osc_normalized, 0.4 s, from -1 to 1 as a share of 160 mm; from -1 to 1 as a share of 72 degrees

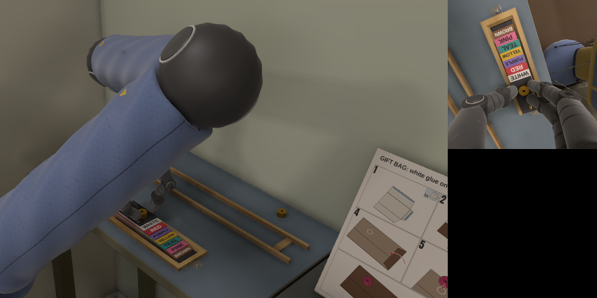R 495 -45 57, 1 -1 -100, -99 15 -1, 17, tips 0 -21 176, 15 19 178, -15 20 178. Base. Camera 90 -1007 775, 46 74 -48, 86 -51 4

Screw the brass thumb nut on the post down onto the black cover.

[0.006, 0.011, -0.003, -0.011, 0.004, 0.561, 0.77, 0.000, 0.000, 0.000, 0.000, 0.000, 0.000, 0.000, 0.000, 0.000, 0.000, 0.000, 0.000]
